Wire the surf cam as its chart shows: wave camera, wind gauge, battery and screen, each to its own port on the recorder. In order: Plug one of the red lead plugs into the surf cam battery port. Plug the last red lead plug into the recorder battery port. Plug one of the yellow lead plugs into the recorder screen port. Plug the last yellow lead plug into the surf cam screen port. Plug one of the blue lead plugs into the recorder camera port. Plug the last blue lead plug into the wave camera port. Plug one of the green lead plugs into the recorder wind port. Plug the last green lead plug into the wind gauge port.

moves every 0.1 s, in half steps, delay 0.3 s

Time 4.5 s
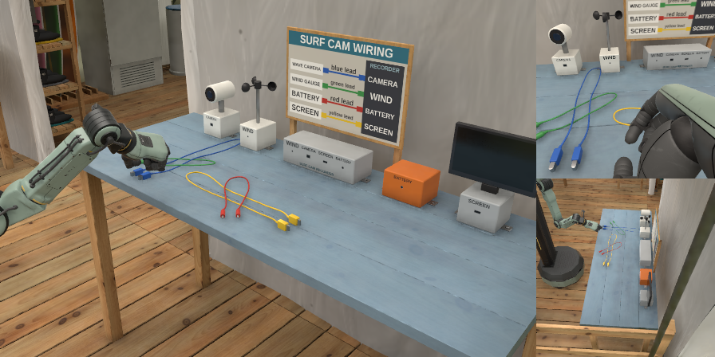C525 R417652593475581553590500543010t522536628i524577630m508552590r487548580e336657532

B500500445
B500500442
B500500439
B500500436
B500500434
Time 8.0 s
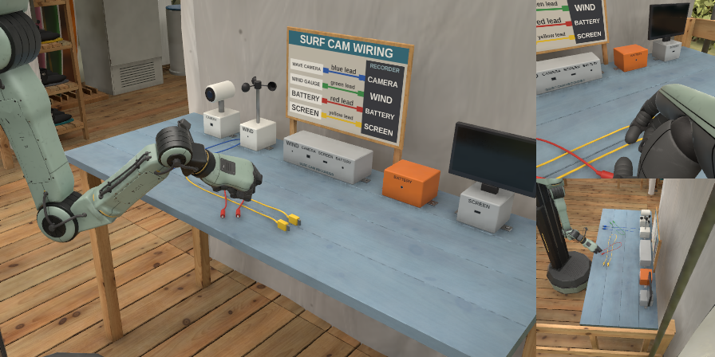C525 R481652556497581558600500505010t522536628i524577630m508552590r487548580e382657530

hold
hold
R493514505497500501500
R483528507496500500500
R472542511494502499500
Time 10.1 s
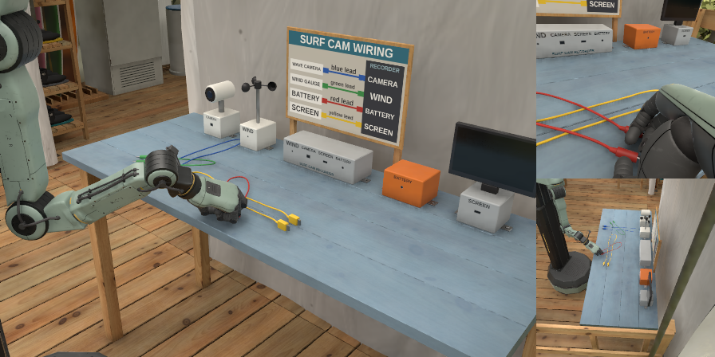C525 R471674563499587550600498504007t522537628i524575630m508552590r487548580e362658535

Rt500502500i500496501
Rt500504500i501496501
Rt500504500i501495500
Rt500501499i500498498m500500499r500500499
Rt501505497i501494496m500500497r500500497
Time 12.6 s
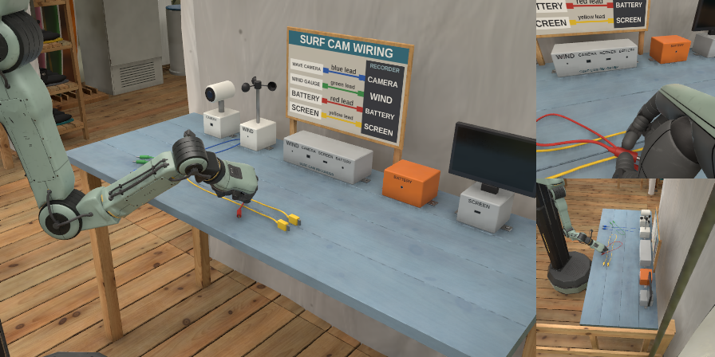C525 R478663571486583555597501523000t522542629i525567631m508554576r486552568e381657533

hold
hold
Re497494501
Re493486501
R500502500e490478502
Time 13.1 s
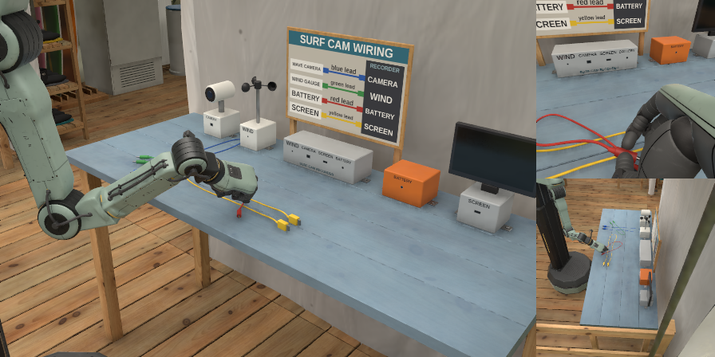C525 R479664571487583555597500524000t523542629i525567631m508554576r486552567e381657533

Re488474501
Re486470502
Re484466501
Re484462501
Re486462502
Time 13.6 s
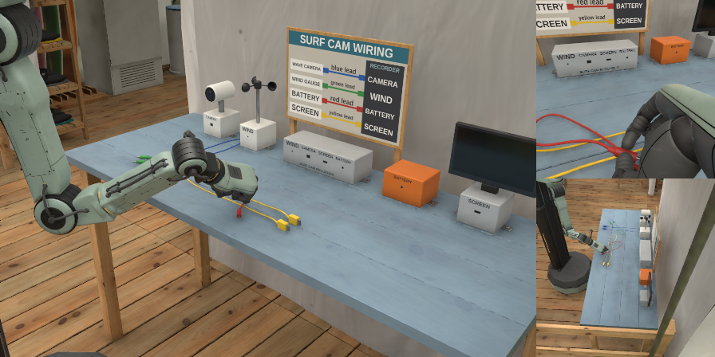C525 R479664571487583555597500524000t523542629i525567631m508554576r486552567e379653533

Rt501506497i501494496e487462500
Re488464501
R500500500e488466501
Re491470500
R500498500e493476501
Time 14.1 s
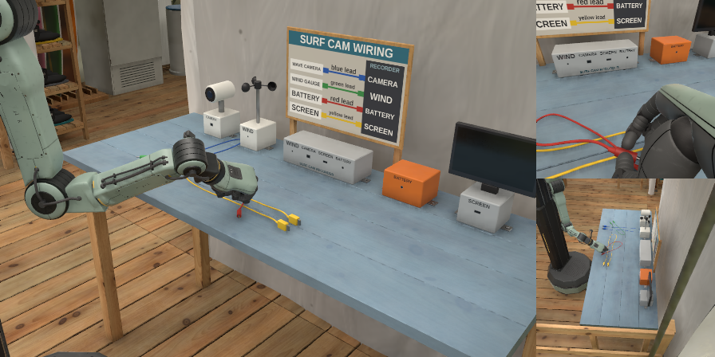C525 R479664571486583555597500524000t523542629i525567631m508554576r486552567e376643534

Re496482500
hold
hold
hold
hold
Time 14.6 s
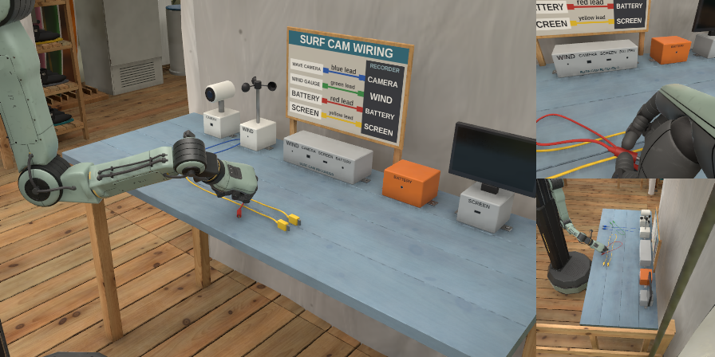C525 R479664571487583555597500524000t523542629i525567631m508554576r486552567e374635534

hold
R498498499
R496498496 B502500500
R492500494 B505500500
R489502495 B507500500
R486502493 B509500500
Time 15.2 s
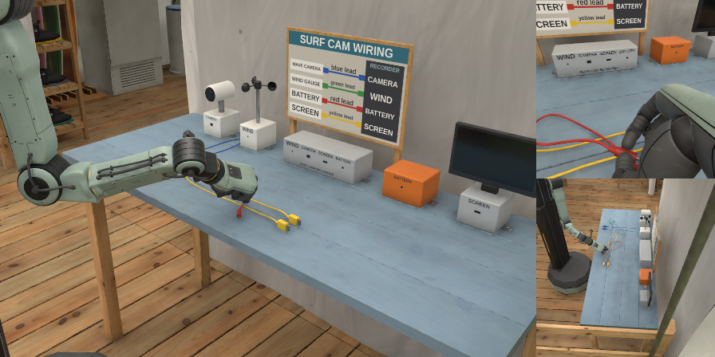C525 R478663571487583555597500524000t523542629i525567631m508554576r486552567e373635534

R480500490 B510500500
R479498489 B512500500
R478500487 B513500500
R475502488 B514500500
R473500487 B515500500
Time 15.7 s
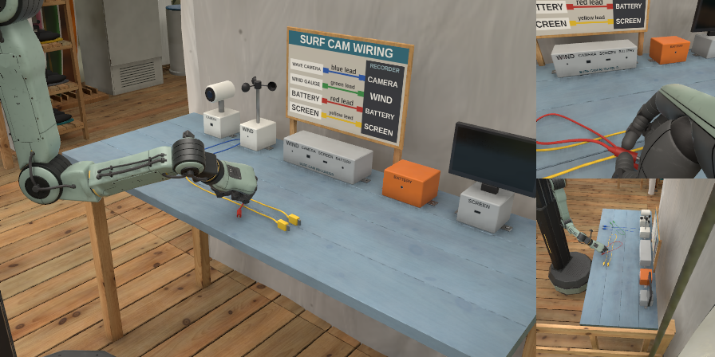C525 R478663571487583555597500523000t523542629i525567631m508554576r486552567e373635536

R474500485 B516500500
R474500485 B515500500
R473500487 B515500500
R473500487 B515500500
R475498488 B514500500
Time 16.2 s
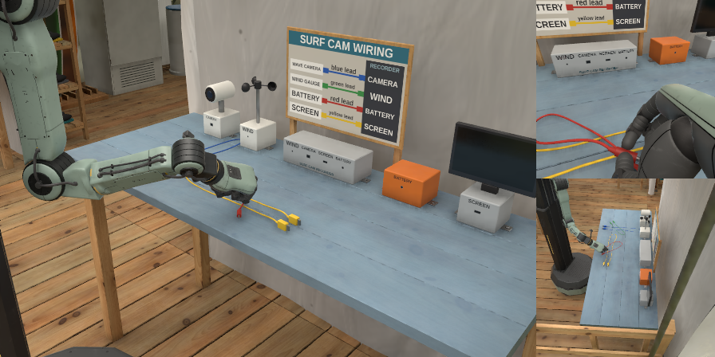C525 R479663570487583555597500523000t523542629i525567631m508554576r486552567e374635540

R479500489 B512500500
R481500488 B511500500
R483500489 B509500499
R487500494 B507500499
R491500496 B506500500
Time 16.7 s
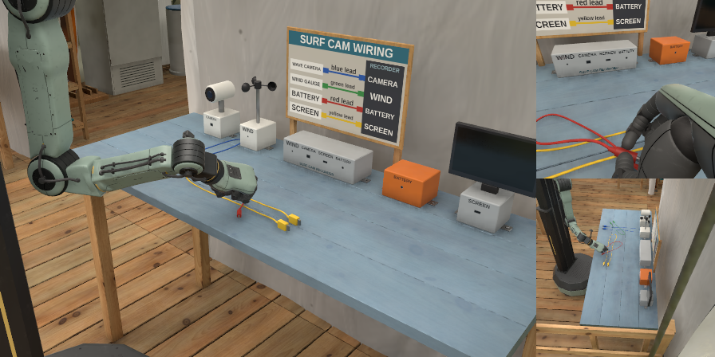C525 R478663571487583555597500523000t523542629i525567631m508554576r486552567e375635546

R495500497
R498500499
hold
hold
hold
